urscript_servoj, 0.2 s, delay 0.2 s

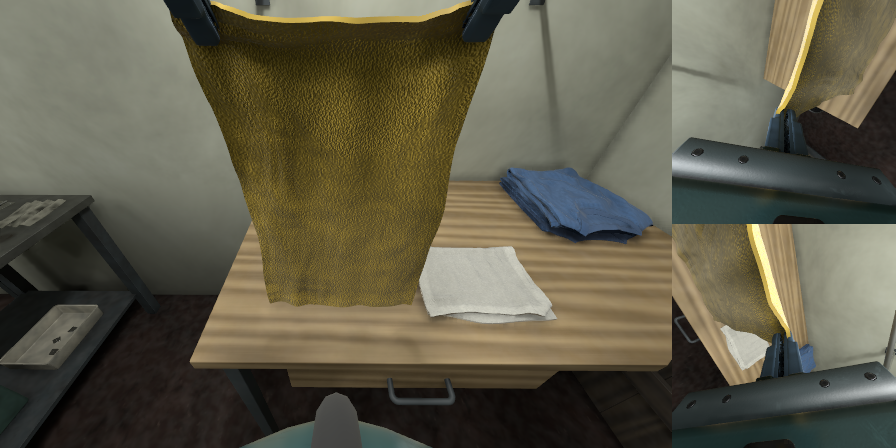R joints 145 36 -85 109 102 -98 -16, 383 -118 1284, 70 -1 -71, 71 1 70, 3. L joints 146 35 -86 108 102 -97 -16, 388 113 1282, 69 0 -72, -72 0 -69, 3. Torso joints 338. Base. Head 0 38. Camera 116 0 1279, 79 0 -62, 0 -100 0
servoj([2.5350, 0.6335, -1.4783, 1.9034, 1.7786, -1.7173, -0.2854]) # right
rq_move(248) # right
servoj([2.5408, 0.6175, -1.5057, 1.8842, 1.7889, -1.6960, -0.2877]) # left
rq_move(248) # left
set_torso([0.338])
set_base([0.000, 0.000, 0.0000])
set_head([0.0016, 0.6633])

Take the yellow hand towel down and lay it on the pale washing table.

servoj([2.5443, 0.6509, -1.4721, 1.9514, 1.8991, -1.7443, -0.2361]) # right
rq_move(251) # right
servoj([2.5338, 0.6331, -1.4794, 1.9342, 1.8987, -1.7339, -0.2320]) # left
rq_move(250) # left
